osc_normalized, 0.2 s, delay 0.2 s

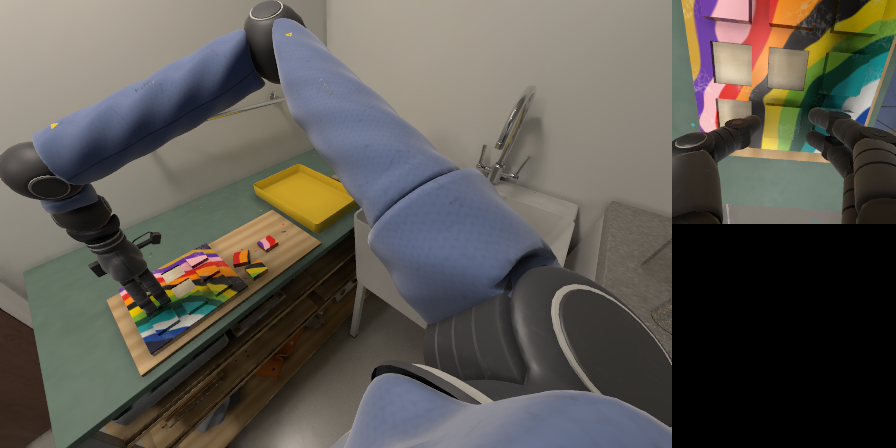R 704 43 71, 0 0 -100, -99 -13 0, 56, tips 0 -39 177, 15 39 178, -15 39 178. Head -42 40. Camera 120 -59 616, 57 -51 -65, -67 -74 0

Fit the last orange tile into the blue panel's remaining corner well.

[0.017, -0.286, 0.030, 0.003, -0.002, 0.313, 0.25, 0.000, 0.000, 0.000, 0.000, 0.000, 0.000, 0.000, 0.000, 0.000, 0.000, 0.000]
